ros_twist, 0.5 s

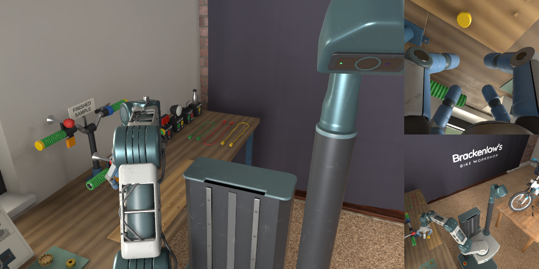R -356 -445 983, -3 -28 -96, 96 -27 5, 56, tips 0 -37 157, 37 0 157, 0 37 157, -37 0 157. Base. Camera 384 158 1570, -83 -36 -42, -39 92 -2

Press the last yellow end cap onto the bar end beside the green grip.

twist: {linear: {x: -0.068, y: 0.017, z: -0.088}, angular: {x: 0.02, y: -0.22, z: -0.97}}
gripper: {position: 0.056}
thumb: {thumb_x: 0.000, thumb_y: 0.000, thumb_z: 0.000}
index: {index_x: 0.000, index_y: 0.000, index_z: 0.000}
middle: {middle_x: 0.000, middle_y: 0.000, middle_z: 0.000}
ring: {ring_x: 0.000, ring_y: 0.000, ring_z: 0.000}
cmd_vel: {linear: {x: 0.000, y: 0.000}, angular: {z: 0.000}}
